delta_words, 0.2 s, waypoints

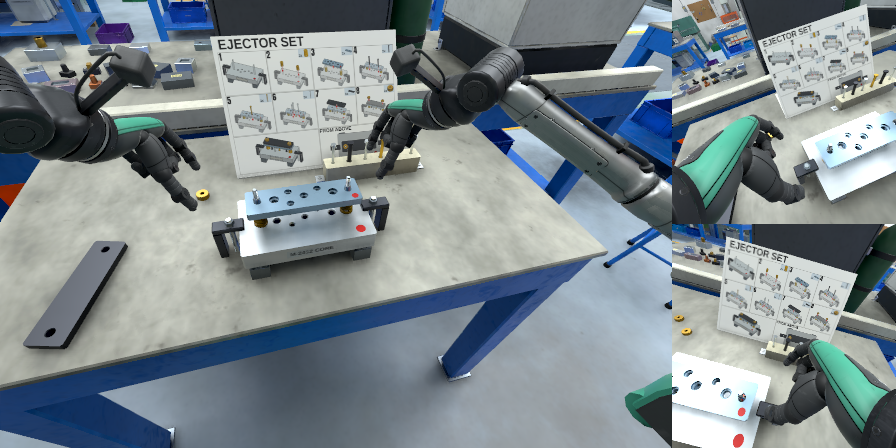R 84 317 464, -39 92 -6, -13 1 99, 47, tips 15 4 125, 15 88 126, 6 44 74, -10 40 66, -21 39 59. L -204 297 358, 38 92 8, 25 -1 -97, 54, tips 15 0 124, 15 -93 126, 6 -44 74, -10 -40 66, -22 -39 60. Base. Head -15 39. Camera 480, 3 73 68, 100 -4 0

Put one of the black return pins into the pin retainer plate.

R left 5 down 12 away 37 tipaway 1 cw 10 tipleft 7 close 14t500510500i500488500m500500500r500500499l500500500 L left 52 up 11 near 20 tipaway 2 ccw 1 tipright 8 open 1t500500500i500500500m500500500r500500500l500500500 B500500500 E500499
